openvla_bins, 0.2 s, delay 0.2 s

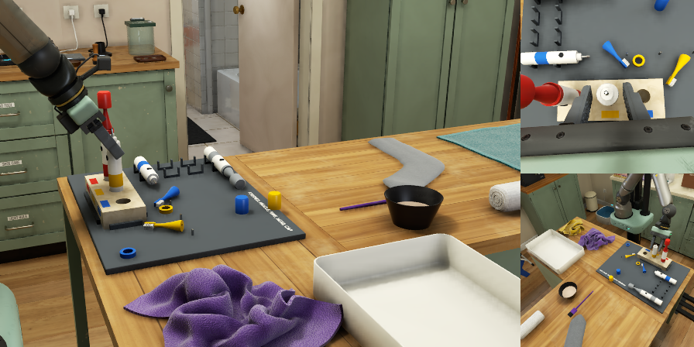R -284 -49 1291, 49 71 51, 43 31 -85, 41. Base. Camera 524, 0 -94 -34

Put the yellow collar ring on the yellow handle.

134 115 120 125 148 145 95 128 128 128
